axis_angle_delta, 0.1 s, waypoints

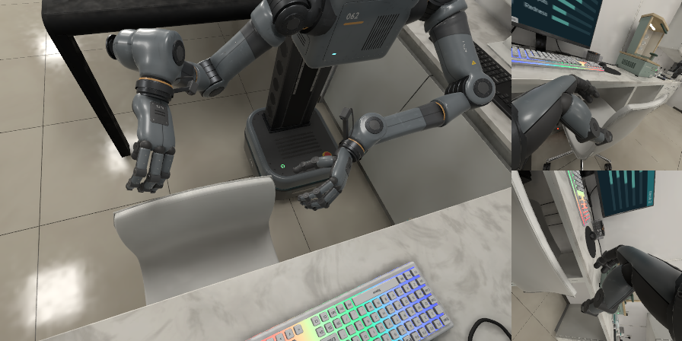R 388 -631 869, 25 -60 -76, 97 18 19, 73, tips 17 2 123, 28 91 125, 6 91 124, -17 92 121. L 456 -291 758, -13 -84 -52, -95 25 -17, 73, tips 17 -2 123, 28 -91 124, 6 -91 125, -17 -91 121. Camera 691 -553 1353, -44 24 -87, 31 95 11

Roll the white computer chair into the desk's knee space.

right position: -0.2 0.1 0.2; rotation: -0.41 -0.20 -0.89 0.4; gripper: 7.3; thumb: 0.0 -0.1 0.0; index: 0.0 0.0 0.0; middle: 0.0 0.0 0.0; ring: 0.0 -0.1 0.0
left position: -0.1 0.1 0.2; rotation: 0.50 -0.06 -0.87 0.3; gripper: 7.4; thumb: 0.0 0.1 0.0; index: 0.0 0.0 0.1; middle: 0.0 0.0 0.0; ring: 0.0 0.0 0.0
